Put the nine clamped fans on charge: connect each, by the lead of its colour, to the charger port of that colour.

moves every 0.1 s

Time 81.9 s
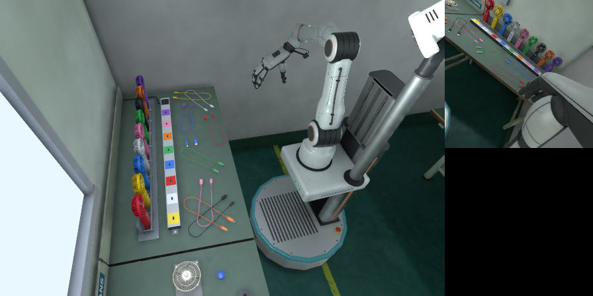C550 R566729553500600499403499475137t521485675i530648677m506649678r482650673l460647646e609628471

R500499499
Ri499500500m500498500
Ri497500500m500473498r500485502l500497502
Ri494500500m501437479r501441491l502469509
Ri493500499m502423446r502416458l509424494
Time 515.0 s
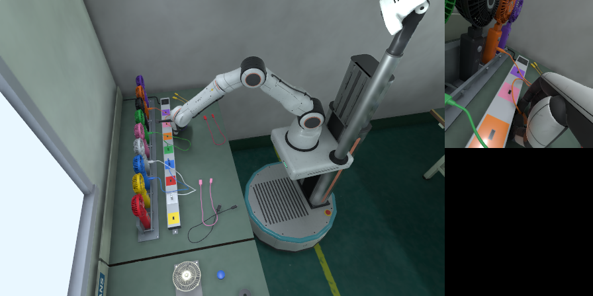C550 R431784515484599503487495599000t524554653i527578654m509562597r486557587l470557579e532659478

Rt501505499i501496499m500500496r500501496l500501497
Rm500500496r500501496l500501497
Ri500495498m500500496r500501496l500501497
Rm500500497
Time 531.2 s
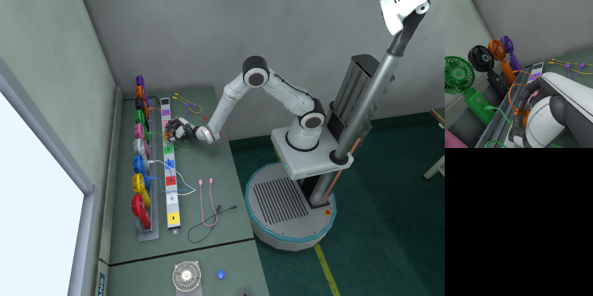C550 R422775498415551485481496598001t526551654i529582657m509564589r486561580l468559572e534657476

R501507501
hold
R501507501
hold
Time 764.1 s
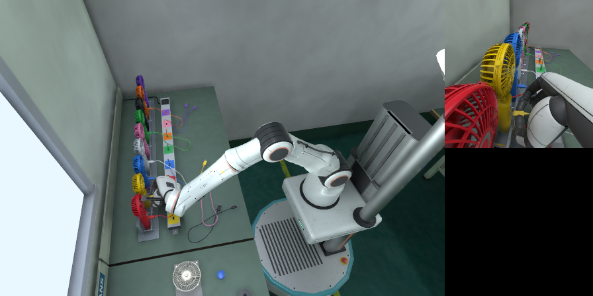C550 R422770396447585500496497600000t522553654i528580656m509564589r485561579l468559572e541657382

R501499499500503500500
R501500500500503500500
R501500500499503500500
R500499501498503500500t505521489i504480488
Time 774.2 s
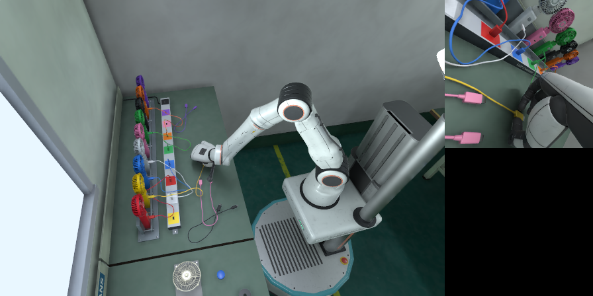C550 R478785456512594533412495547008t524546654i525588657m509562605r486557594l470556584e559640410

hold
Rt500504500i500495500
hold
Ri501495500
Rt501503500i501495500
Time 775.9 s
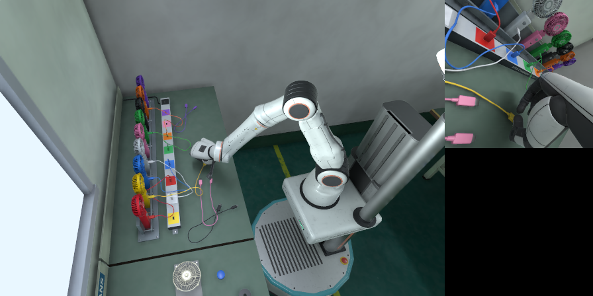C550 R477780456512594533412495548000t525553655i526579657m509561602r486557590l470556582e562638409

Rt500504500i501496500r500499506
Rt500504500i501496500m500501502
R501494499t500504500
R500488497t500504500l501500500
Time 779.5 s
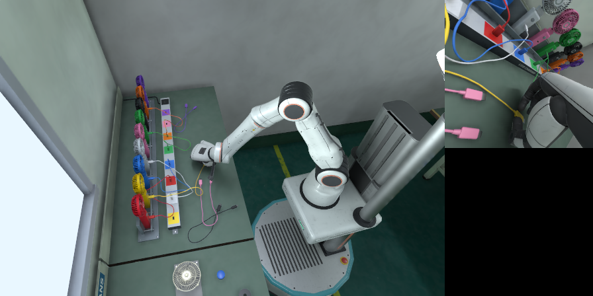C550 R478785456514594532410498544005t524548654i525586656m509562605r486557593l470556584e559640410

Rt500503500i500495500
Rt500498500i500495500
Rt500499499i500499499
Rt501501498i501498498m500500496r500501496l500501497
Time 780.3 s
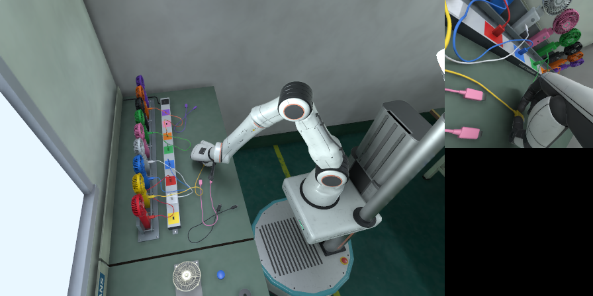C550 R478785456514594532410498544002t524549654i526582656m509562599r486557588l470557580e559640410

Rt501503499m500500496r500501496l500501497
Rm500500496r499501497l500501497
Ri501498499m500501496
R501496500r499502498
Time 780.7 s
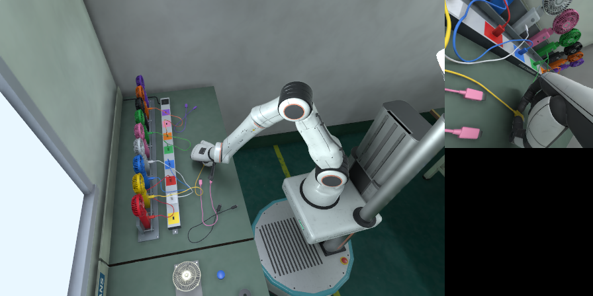C550 R478785456514594532410498544002t524550654i526582656m509562594r486558584l469558576e559640410

R501491500
R501486500i500498500m500500501
R500486500m500499502r500500501l501499501
R501491500m500499503r500500502
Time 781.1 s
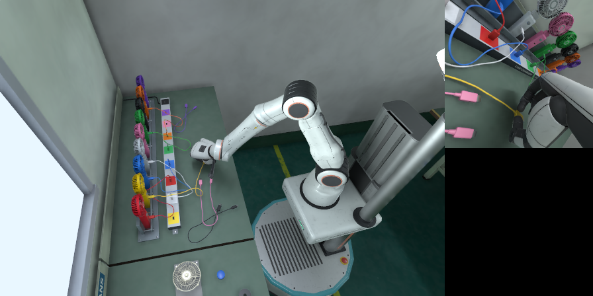C550 R478781456514594532410498544002t524550654i526583657m509563594r486559583l469558576e563638410

Rt500502499
hold
hold
hold
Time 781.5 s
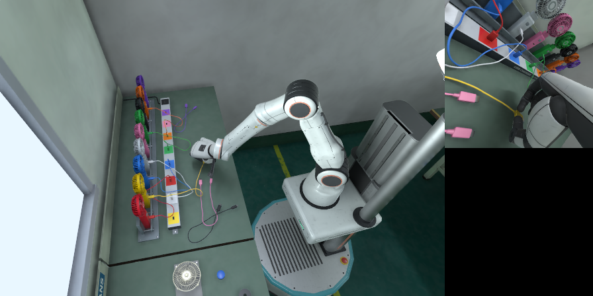C550 R478780456514594532410498544002t524550654i526583657m509562596r486559585l470557577e563637409

R500498499
R501490495
R503480490
R504470484500502500500
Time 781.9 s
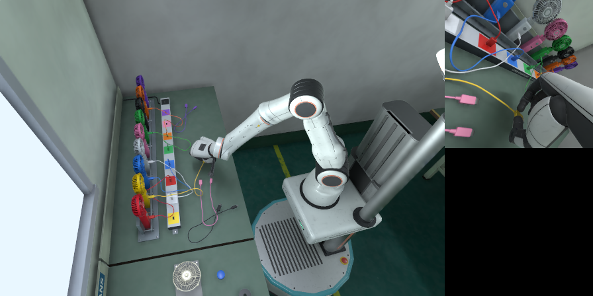C550 R478774453514594532410498544002t524550654i526583657m509562596r486559585l470557577e566635408

R504464480499504501500
R504462474497508504500
R505463470496512506500
R504466466496514506500t501503500i500497499l500500501
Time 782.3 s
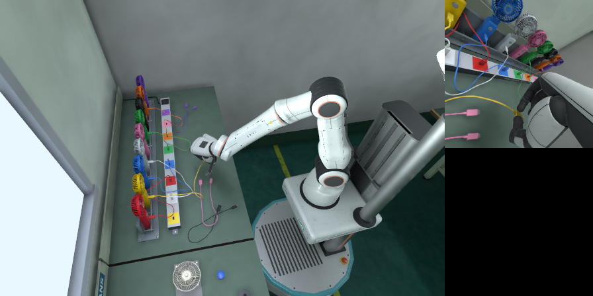C550 R480760443511596527416494554002t524550654i526583657m509562596r486559585l470557577e579629402

R502470462495515506500i500497498l501500500
R501476459495516506500t501504499i500496498m500501499r500500499l500500499
R499481457495516506500m500501498r500500498
R497487454495515506500r500501498
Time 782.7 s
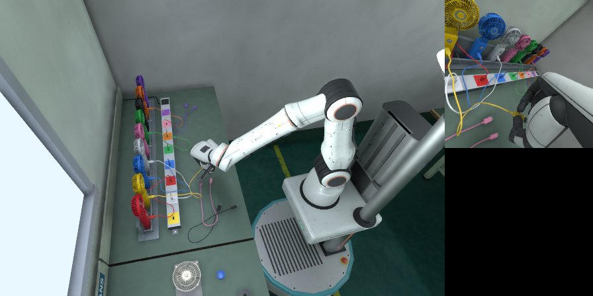C550 R480748422504598518434489575001t525550655i526582656m509563594r486559584l469557576e586627397

R496492452495515506500l501501499
R494499453495515506500
R492504453495515506500
R489510454495515506500
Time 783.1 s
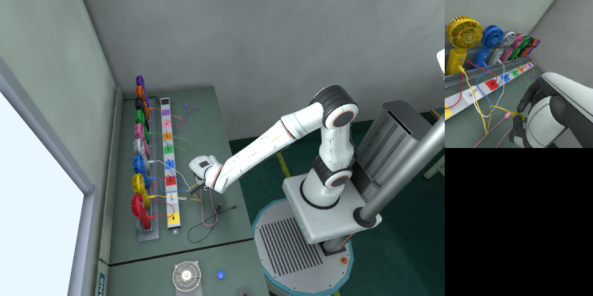C550 R477748401497599511454489588001t525550655i526582656m509563594r486560583l470558576e581629391

R487514456495515507500
R485520460494515507500
R483525464494515507500
R482531469495514506500
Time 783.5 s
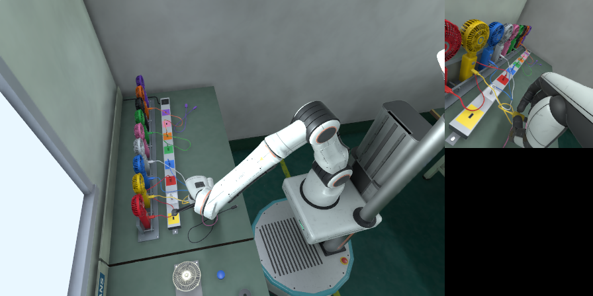C550 R469758383488599506477492597001t525550655i526582656m509563594r486560583l470558576e568635382

R482535474496511505500
R483534483497507504500
R486531490498503503500
R489524495
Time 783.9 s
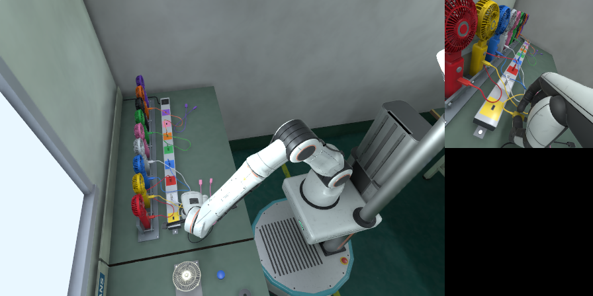C550 R462773376485599504487494599001t525550655i526582656m509563594r486560583l470558576e555646375

R492518498
R496509500
hold
Rm500500499
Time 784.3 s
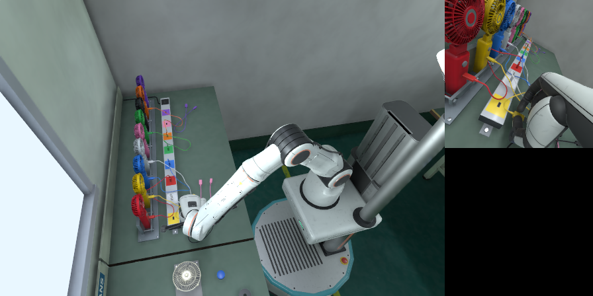C550 R460777375484599504487494599001t525550655i526582656m509563594r486560583l470558576e552649373

Rt500502499i501498499m500500501r500499501l500499501
hold
Ri500498499m500499502r500499502l501499502
R499500501
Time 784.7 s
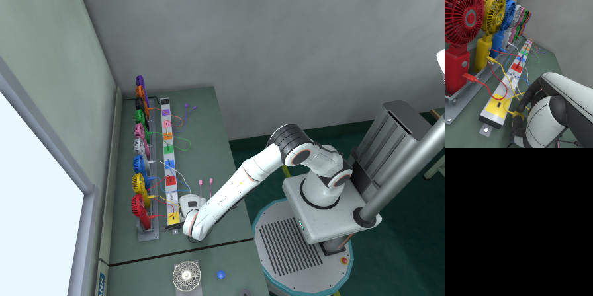C550 R460777376484599504487494599001t525550655i526582656m509563595r486559585l469557577e552649373

R496502500
R495503500
R498504500
R500504500
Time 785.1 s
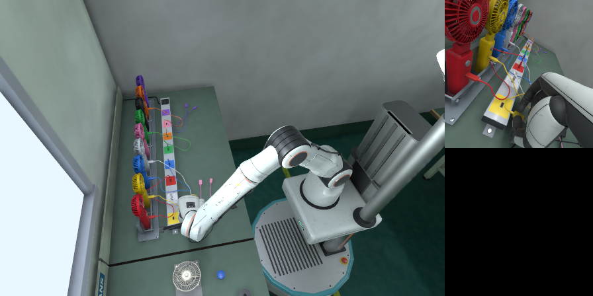C550 R459778375484599504487494599000t525550655i526582656m509562596r486559586l470557578e550650373

R501505500
R500504501
R500503501
R499502501
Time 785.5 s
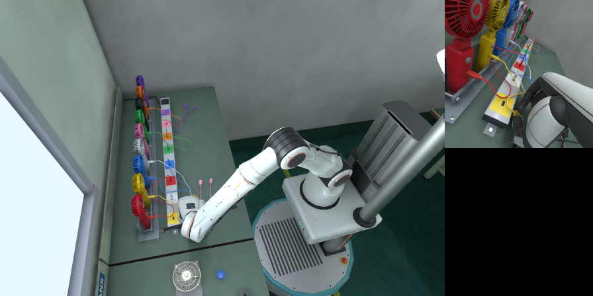C550 R458780375484599504487494599000t525550655i526582656m509562596r486559586l470557578e549651372

R499503500
R500504500
R500503500t500502499m500500501
R500503500
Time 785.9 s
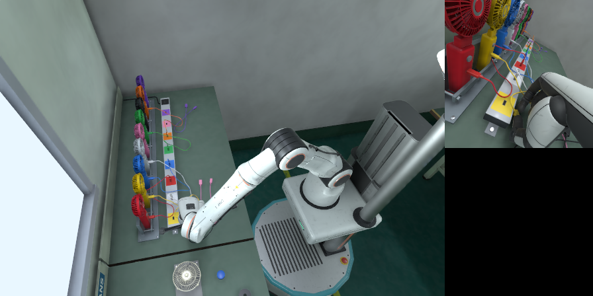C550 R458781375484599504487494599000t524551654i526582656m509562596r486559586l470557578e548652372

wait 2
R500502501
R499503501500500499500t500501500i500499500
R498505500t500499500i500501500
R497506500t500499500
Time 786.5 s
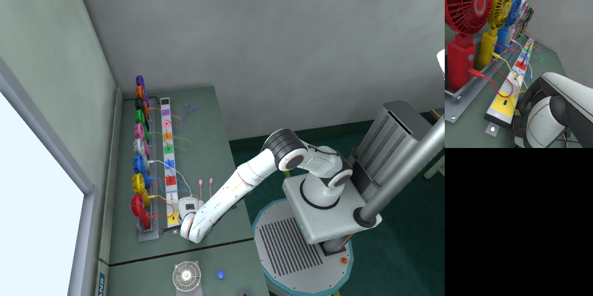C550 R458782375484599504487494599001t524550654i525583656m509562596r486559586l470557578e548653372

R497505500i500501500
hold
Rt501500500
Rt501502500i500498499m499500509r500498508l500498507
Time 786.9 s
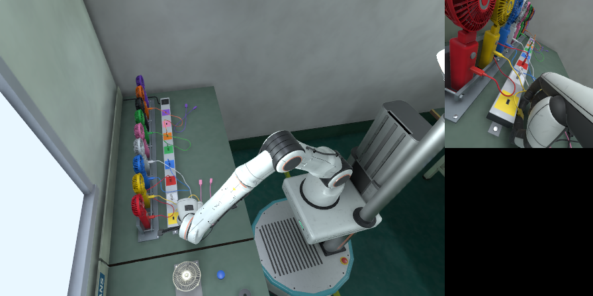C550 R457784375485599504487494599003t523549654i525585656m509562596r486559586l470557578e547654372

Rt502506498i501494497m499500505r500499505l500499504
Rt501507498m500501498r500501498l500501499
Ri501494498m500500495r500500496l501501496
Rm500500496r500500496l501501497
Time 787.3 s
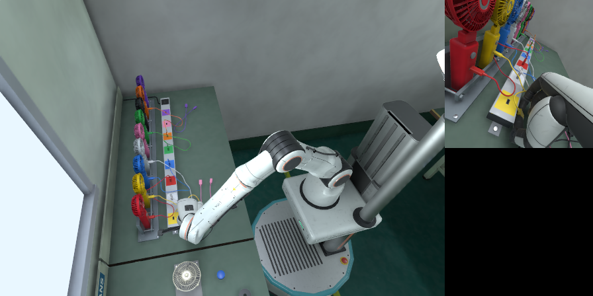C550 R457784375485599504487494599001t524551654i526583656m509562599r486558588l469557580e547654372

Rm500500496r500501496l501501497
Rt502506498m500500496r500501496l501501497
Rm500500496r499501496l500501497
R501499501i501494498m500500496r499501496l500501497
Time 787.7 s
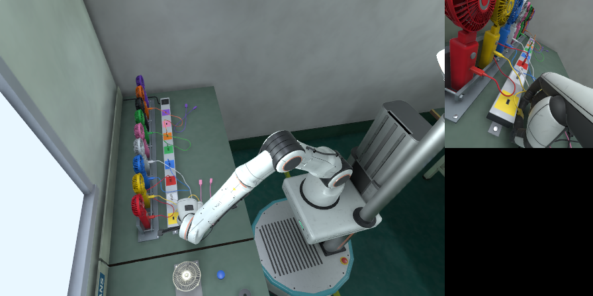C550 R457784375485599504487494599001t524551654i526583656m509562593r486559583l470558575e547654372

R502499501
R503496501m500501497r500502498l500501498
R505492502
R507486502
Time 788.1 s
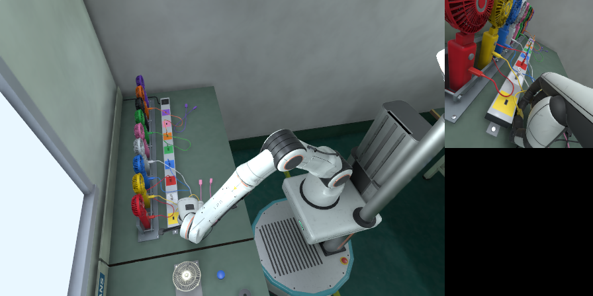C550 R457783375485599504487494599001t524551654i526583656m509563590r486560580l469559573e548653372

R508481502499500501500
R506478501499500504500
R504478502499501507500
R501480502498501512500
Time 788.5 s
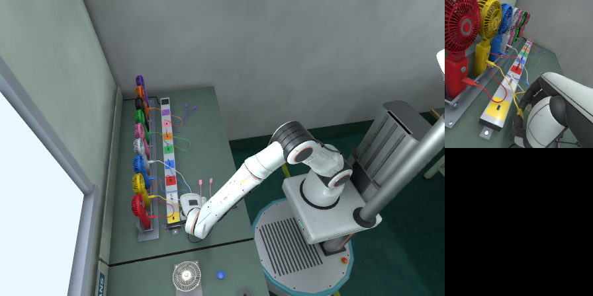C550 R460773376478598503487495599001t524551654i526583656m509563589r486560580l469559573e554646374

R497483502497500515500
R495485501497500516500
R492487501497501517500
R490489501497501517500
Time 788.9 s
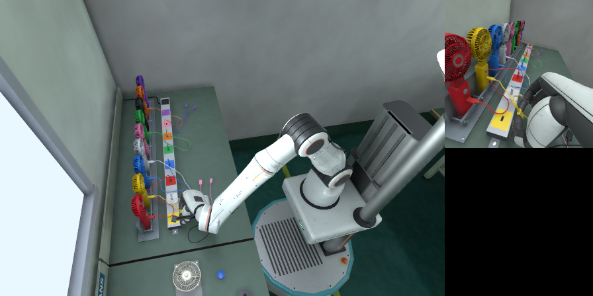C550 R456766376456590498489497599001t524551654i526583656m509563589r486560580l469559573e561641376

R488491501497501517500t501508497i501493497m500501500r499501499
R486495500498500517500t501509496i501492496
R486500499498500517500t501507497i501493497
R489504499497500515500t501509496i501491496
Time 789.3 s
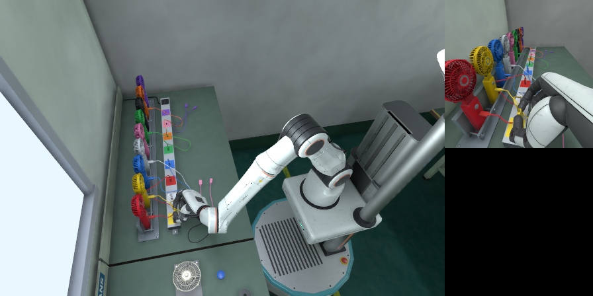C550 R448764376435576495490498600001t524551654i525583656m509564589r485561579l469559572e560642376

R493508499498500512500t502510496i502490495
R494511500499501508500t502512495i502489494
R495512500499501504500t502513494i503487493
R497507500500500502500t501509496i501491496
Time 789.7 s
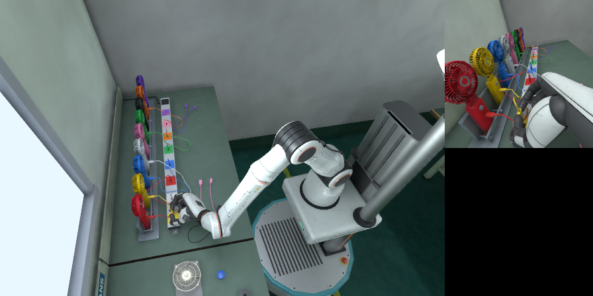C550 R445768375426567494491500600000t524552654i526583656m509564589r485561579l469559572e555647373

Rt501506498i501494498m500500499l500500499
Ri501494497
hold
Ri501493497l501500500
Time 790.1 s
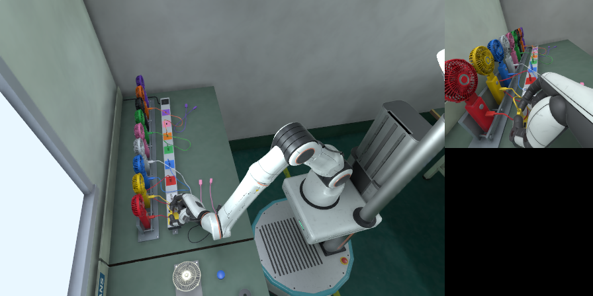C550 R444768375425566494491499600001t524551654i526583657m509564588r485561579l468559572e554647373

hold
R501503501t501508497i501492497m500500501
R502510501501501501500i502492496
R502512501
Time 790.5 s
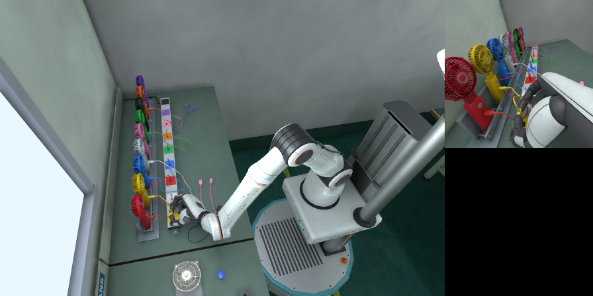C550 R445771375425566495492498600001t524551654i525583657m509564589r485561579l468559572e553649372

R501509501
R501505501
R502503502
R501502501
